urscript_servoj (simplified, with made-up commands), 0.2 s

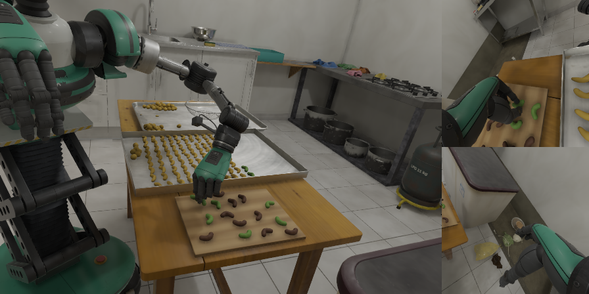R joints 97 52 -50 122 69 -105 58, 488 -167 337, 0 0 -100, 100 0 0, 96, tips 15 -12 123, 21 106 124, 4 106 125, -13 107 122, -28 104 102. L joints 64 64 -62 102 99 -60 -51, 494 203 40, 0 1 -100, -22 98 1, 0, tips 14 -35 124, 16 -56 126, 6 -43 70, -10 -40 61, -21 -40 56. Torso joints 161. Base. Camera 903 -308 490, -54 74 -41, 76 63 13
right: servoj([1.6843, 0.9087, -0.8666, 2.1295, 1.2116, -1.8392, 1.0086])
right: rq_move(0)
right: set_thumb([0.015, -0.012, 0.123])
right: set_index([0.021, 0.106, 0.124])
right: set_middle([0.004, 0.106, 0.125])
right: set_ring([-0.013, 0.107, 0.122])
right: set_little([-0.028, 0.104, 0.102])
left: servoj([1.1121, 1.1112, -1.0798, 1.7881, 1.7343, -1.0452, -0.8817])
left: rq_move(255)
left: set_thumb([0.014, -0.035, 0.124])
left: set_index([0.016, -0.056, 0.126])
left: set_middle([0.006, -0.043, 0.070])
left: set_ring([-0.010, -0.040, 0.061])
left: set_little([-0.021, -0.040, 0.056])
set_torso([0.161])
set_base([0.000, 0.000, 0.0000])

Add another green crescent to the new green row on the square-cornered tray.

right: servoj([1.6840, 0.9078, -0.8676, 2.1290, 1.2106, -1.8390, 1.0087])
left: servoj([1.1180, 1.1140, -1.0744, 1.7905, 1.7386, -1.0559, -0.8768])
left: rq_move(254)
left: set_thumb([0.016, -0.041, 0.122])
left: set_index([0.017, -0.050, 0.124])
left: set_middle([0.006, -0.043, 0.068])
left: set_ring([-0.010, -0.041, 0.060])
left: set_little([-0.021, -0.040, 0.054])
set_base([0.000, 0.000, -0.0005])
